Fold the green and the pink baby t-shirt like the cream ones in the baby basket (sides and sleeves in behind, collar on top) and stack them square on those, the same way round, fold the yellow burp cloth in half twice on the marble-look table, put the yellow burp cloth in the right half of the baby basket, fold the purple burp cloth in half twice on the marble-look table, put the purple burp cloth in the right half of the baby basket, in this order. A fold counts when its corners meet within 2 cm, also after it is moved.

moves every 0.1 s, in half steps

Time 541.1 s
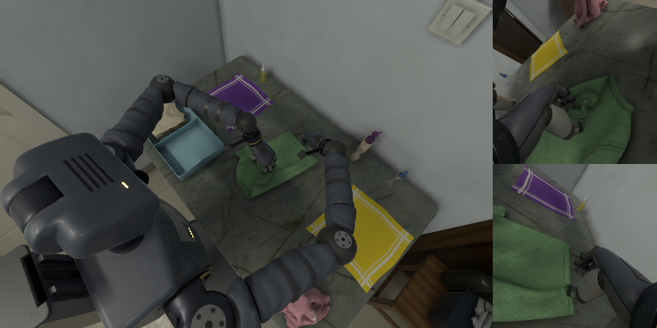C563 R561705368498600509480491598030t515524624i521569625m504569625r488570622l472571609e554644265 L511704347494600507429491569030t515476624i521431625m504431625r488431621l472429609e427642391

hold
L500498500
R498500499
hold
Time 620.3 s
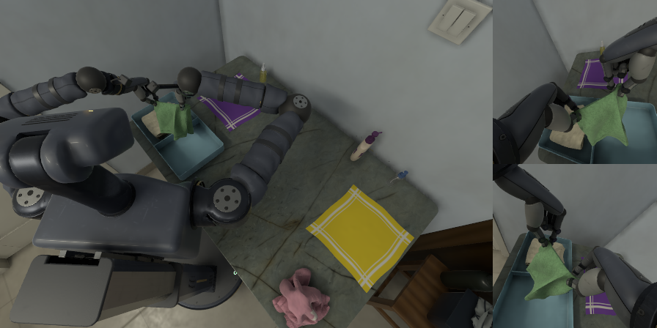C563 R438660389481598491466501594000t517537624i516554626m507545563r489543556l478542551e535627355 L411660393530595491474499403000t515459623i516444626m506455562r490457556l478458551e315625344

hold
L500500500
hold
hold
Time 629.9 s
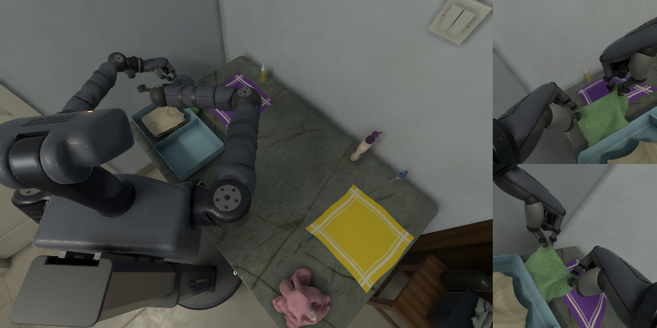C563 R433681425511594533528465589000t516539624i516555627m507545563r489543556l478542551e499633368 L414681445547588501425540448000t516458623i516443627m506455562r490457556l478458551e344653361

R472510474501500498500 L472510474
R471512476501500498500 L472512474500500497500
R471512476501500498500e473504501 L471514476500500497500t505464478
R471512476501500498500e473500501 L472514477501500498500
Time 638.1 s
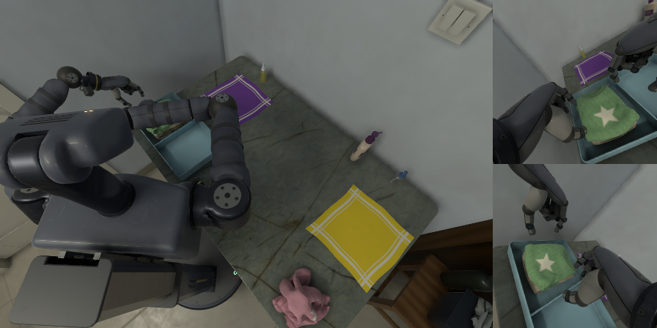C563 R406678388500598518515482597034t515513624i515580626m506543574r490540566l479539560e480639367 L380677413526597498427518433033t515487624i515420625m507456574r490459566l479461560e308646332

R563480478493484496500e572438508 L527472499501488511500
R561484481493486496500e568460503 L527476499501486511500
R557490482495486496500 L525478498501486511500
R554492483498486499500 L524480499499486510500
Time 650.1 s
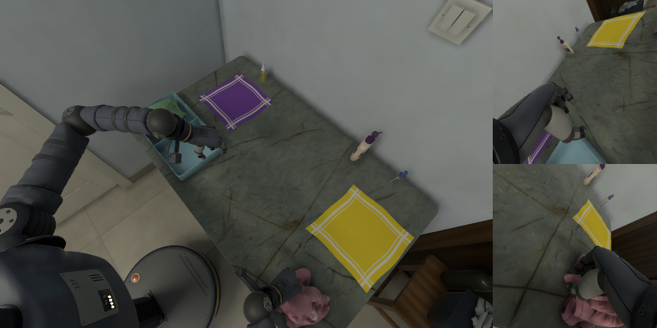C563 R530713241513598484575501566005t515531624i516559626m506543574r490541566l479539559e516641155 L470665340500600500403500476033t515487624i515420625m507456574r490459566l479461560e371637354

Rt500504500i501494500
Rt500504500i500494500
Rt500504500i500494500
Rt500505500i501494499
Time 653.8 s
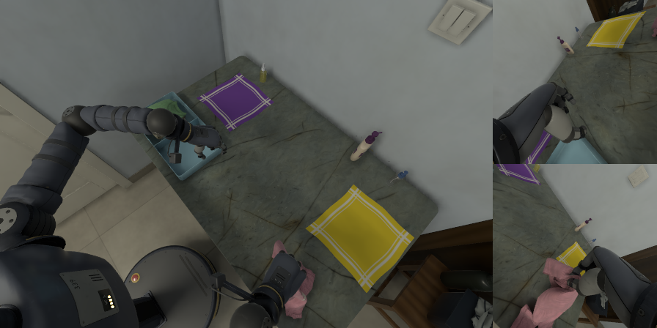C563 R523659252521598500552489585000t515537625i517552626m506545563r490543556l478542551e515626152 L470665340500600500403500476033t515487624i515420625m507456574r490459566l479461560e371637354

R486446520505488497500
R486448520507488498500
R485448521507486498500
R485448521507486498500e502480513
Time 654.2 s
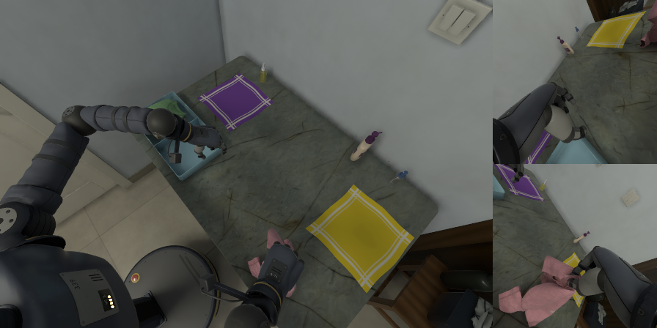C563 R520647257522597507543484589000t515538625i517552626m506545563r490543556l478542551e516623155 L470665340500600500403500476033t515487624i515420625m507456574r490459566l479461560e371637354

R483450523508484499500e501480511
R484452526510482501500
R484454526512482502500
R482456527512482502500
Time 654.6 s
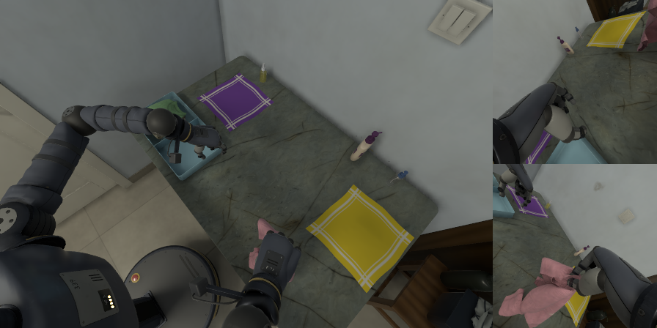C563 R516636263521596517531477592000t515538625i517552626m506545563r490543556l478542551e517620157 L470665340500600500403500476033t515487624i515420625m507456574r490459566l479461560e371637354

R480454530512482502500
R479456532512480502500
R479458534513480500500
R478458536513482500500
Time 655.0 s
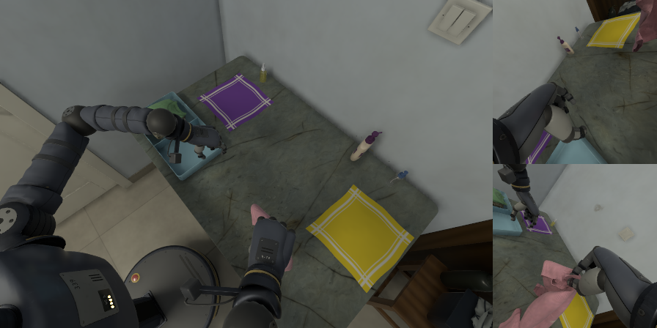C563 R511626270517595528518469593000t515538625i516552626m506545563r490543556l478542551e518618162 L470665340500600500403500476033t515487624i515420625m507456574r490459566l479461560e371637354

R478458536512482502500
R476460538510482501500
R476464538510482501500e505488528
R478470536510484501500
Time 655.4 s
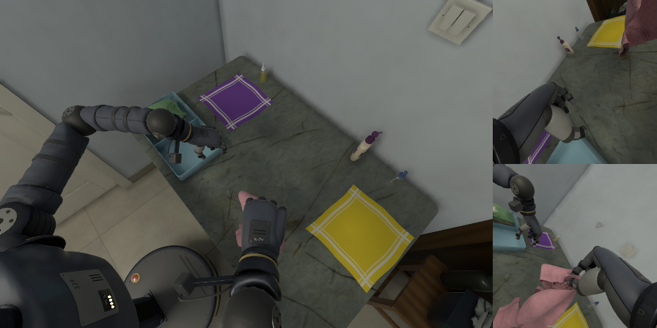C563 R506617279511592537505462592000t515538624i516552626m506545563r490543556l478542551e519616168 L470665340500600500403500476033t515487624i515420625m507456574r490459566l479461560e371637354

R484476528509488502500
R488482521507490501500
R493488512
hold
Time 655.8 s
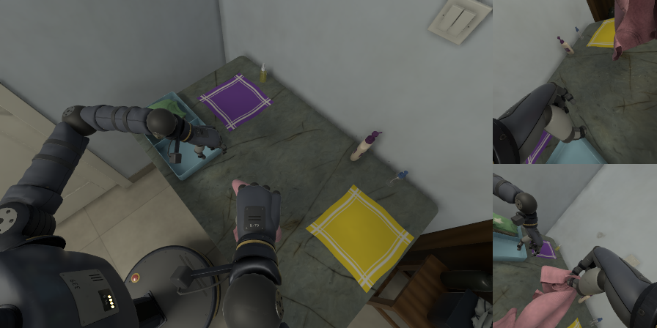C563 R503613284508590542499458591000t515538624i516552626m506545563r490543556l478542551e520615173 L470665340500600500403500476033t515487624i515420625m507456574r490459566l479461560e371637354

hold
hold
hold
R500500500500498500500
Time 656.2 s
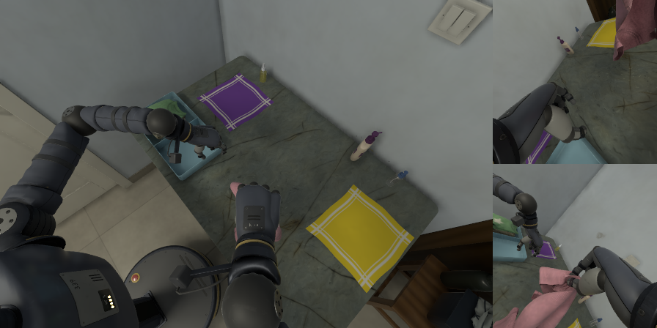C563 R503613284508590542499458591000t515538624i516552626m506545563r490543556l478542551e520615173 L470665340500600500403500476033t515487624i515420625m507456574r490459566l479461560e371637354

hold
hold
hold
hold
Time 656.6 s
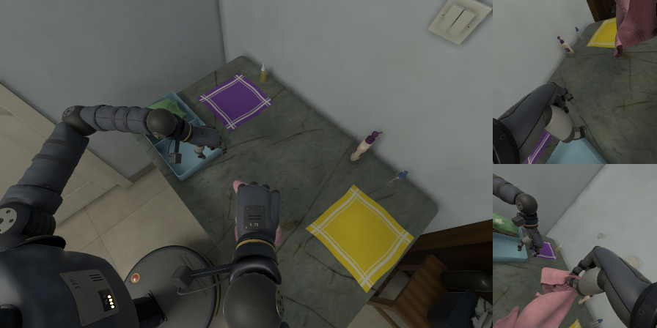C563 R503613284508590542498458591000t515538624i516552626m506545563r490543556l478542551e520615173 L470665340500600500403500476033t515487624i515420625m507456574r490459566l479461560e371637354

hold
hold
hold
hold
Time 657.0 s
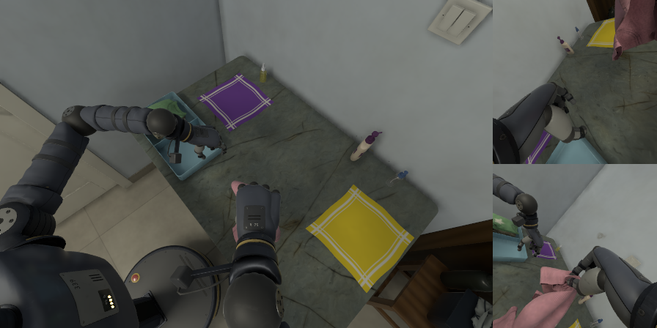C563 R503613284508590542498458591000t515538624i516552626m506545563r490543556l478542551e520615173 L470665340500600500403500476033t515487624i515420625m507456574r490459566l479461560e371637354

hold
hold
hold
hold
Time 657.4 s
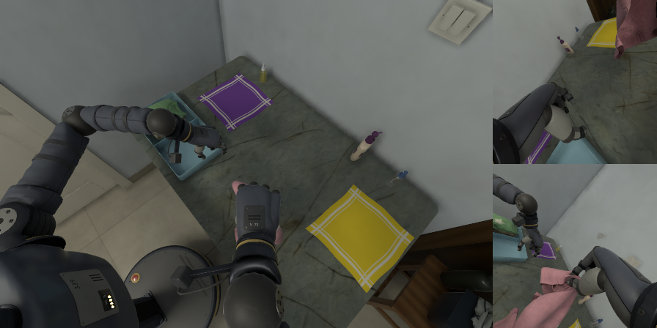C563 R503613284508590542498458591000t515538624i516552626m506545563r490543556l478542551e520615173 L470665340500600500403500476033t515487624i515420625m507456574r490459566l479461560e371637354

hold
hold
hold
hold
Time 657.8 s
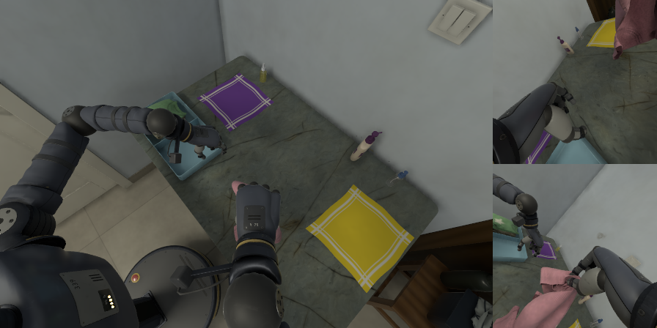C563 R503613284508590542498458591000t515538624i516552626m506545563r490543556l478542551e520615173 L470665340500600500403500476033t515487624i515420625m507456574r490459566l479461560e371637354

hold
hold
hold
hold
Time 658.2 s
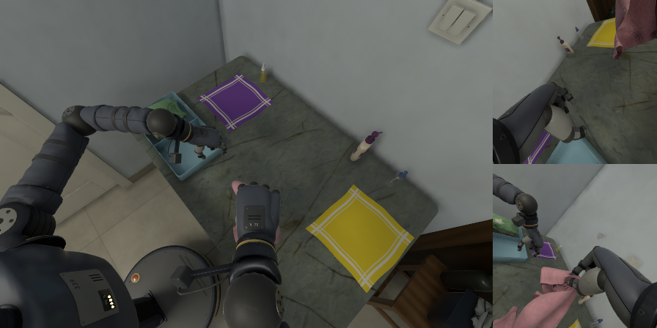C563 R503613284508590542498458591000t515538624i516552626m506545563r490543556l478542551e520615173 L470665340500600500403500476033t515487624i515420625m507456574r490459566l479461560e371637354

hold
hold
hold
hold
hold
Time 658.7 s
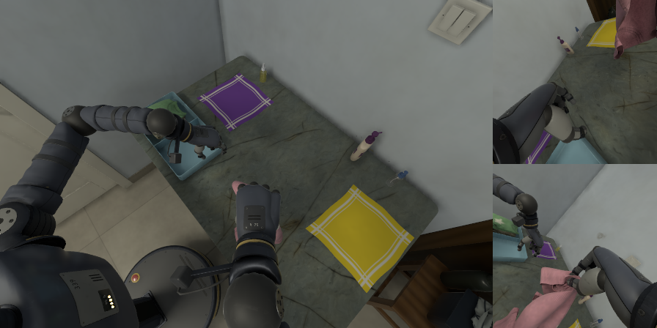C563 R503613284508590542498458591000t515538624i516552626m506545563r490543556l478542551e520615173 L470665340500600500403500476033t515487624i515420625m507456574r490459566l479461560e371637354

hold
hold
hold
hold
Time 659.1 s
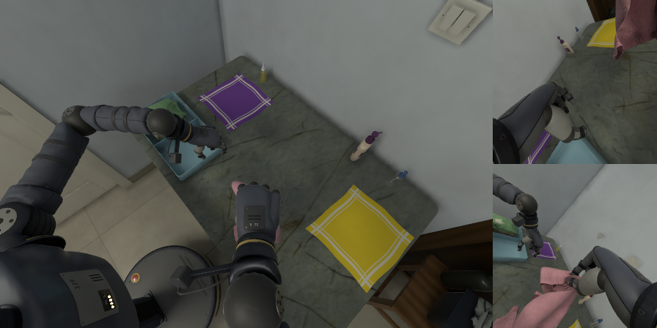C563 R503613284508590542498458591000t515538624i516552626m506545563r490543556l478542551e520615173 L470665340500600500403500476033t515487624i515420625m507456574r490459566l479461560e371637354

hold
hold
R490500499500496500500
R479500498499492502500
R467500496499486502500
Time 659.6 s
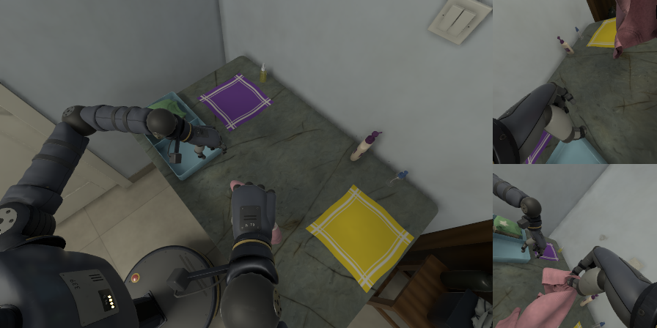C563 R500613284505591542495458591000t515538624i516552626m506545563r490543556l478542551e520615173 L470665340500600500403500476033t515487624i515420625m507456574r490459566l479461560e371637354

R457502495497482503500
R450506497497478503500
R449508499497474503500
R453510500496472502500
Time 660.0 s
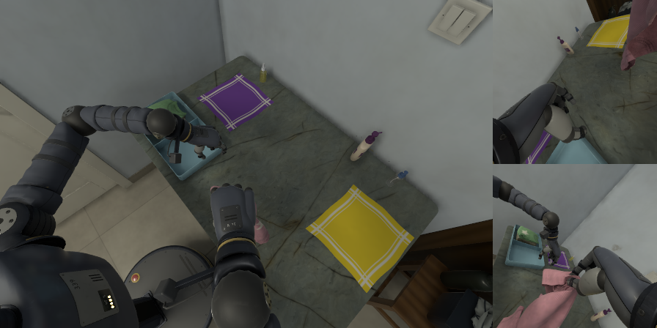C563 R489614283496591540479460589000t515538624i516552626m506545563r490543556l478542551e521616175 L470665340500600500403500476033t515487624i515420625m507456574r490459566l479461560e371637354

R459512499496472502500
R464514499496474505500e503508515
R470514501496474505500
R479516500497472503500
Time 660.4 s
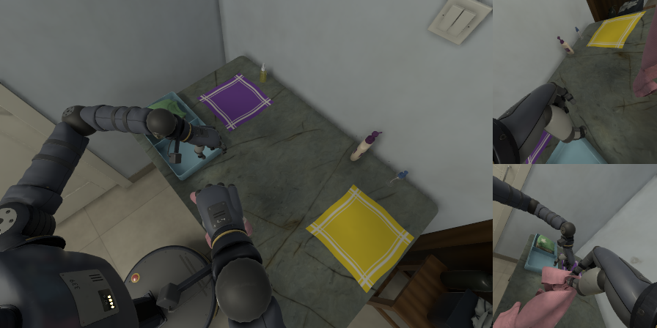C563 R481618283486592536462462584000t516538624i516552626m506545563r490543556l478542551e522618179 L470665340500600500403500476033t515487624i515420625m507456574r490459566l479461560e371637354

R486520501497474503500
R493522502495478503500
R499526502495482503500
R505538504495488503500
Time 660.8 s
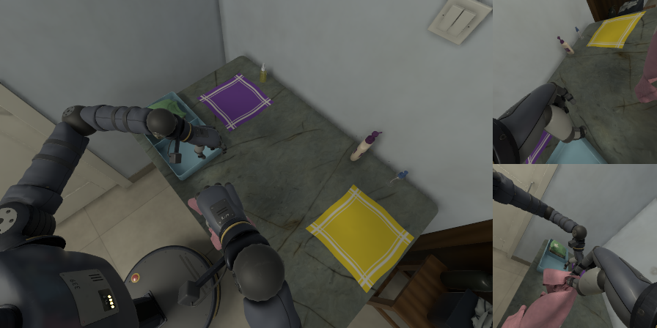C563 R479623283479593530450463579000t516538624i516552626m506545563r490543556l478542551e523623183 L470665340500600500403500476033t515487624i515420625m507456574r490459566l479461560e371637354

R508550506493494502500
R512558507493494502500e502524501
R515562510493494502500e502526501
R518564510494494500500e500526506
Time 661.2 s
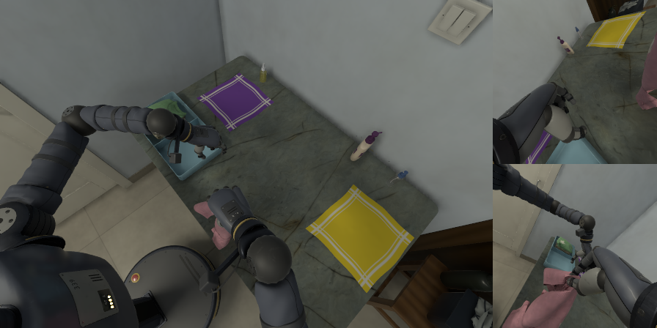C563 R482636285476594524447466578000t516538624i516552626m506545563r490543556l478542551e523629184 L470665340500600500403500476033t515487624i515420625m507456574r490459566l479461560e371636354

R518564510494494500500
R518558510494496500500
R518554510494498500500
R521552510
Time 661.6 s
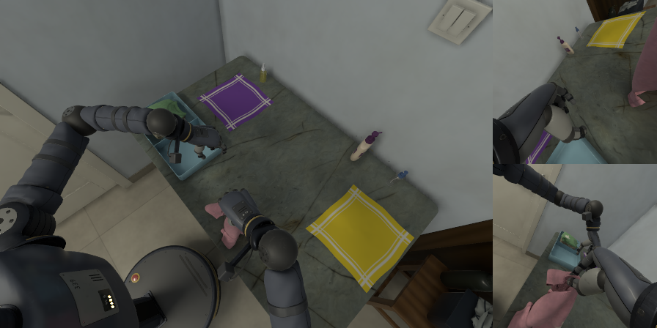C563 R486650287475595520445469578000t516538624i516552626m506545563r490543556l478542551e523635186 L470665340500600500403500476033t515487624i515420625m507456574r490459566l479461560e371637354

R522550511499502502500
R527548512
R528546513499502502500
R531546513e498518506
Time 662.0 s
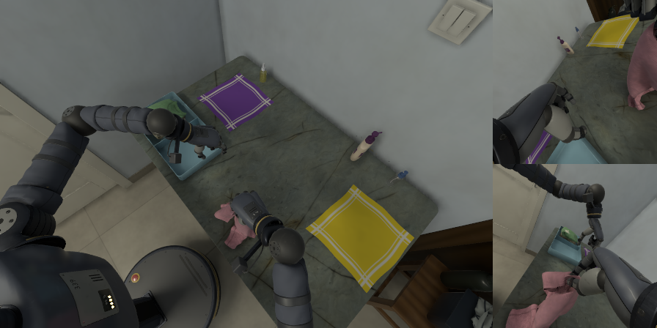C563 R492660290474595519447469579000t516538624i516552626m506545563r490543556l478542551e522641186 L470665340500600500403500476033t515487624i515420625m507456574r490459566l479461560e371637354

R532546514500502500500e498516506
R535546514500504500500e498516506
R535546514499502502500
R535544514499502502500
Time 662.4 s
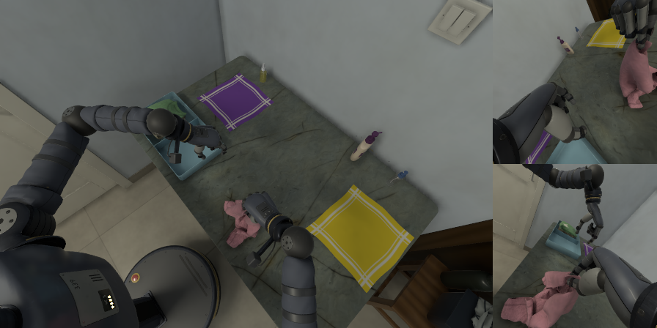C563 R500671293473594519449469580000t516538624i516552626m506545563r490543556l478542551e522645188 L470665340500600500403500476033t515487624i515420625m507456574r490459566l479461560e371637354

R534544516499502502500
R534544516499502502500
R532544514499502502500
R534544513502504501500
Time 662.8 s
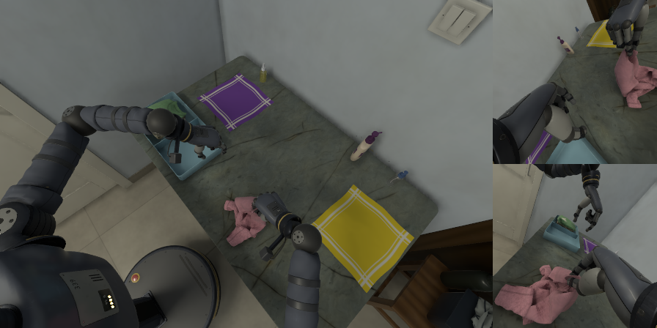C563 R508681296472594519451469581000t516538624i516552626m506545563r490543556l478542551e521650192 L470665340500600500403500476033t515487624i515420625m507456574r490459566l479461560e371637354

R534544513503504503500
R532544514502504501500
R534544516502504501500e493514520
R534544516502504501500
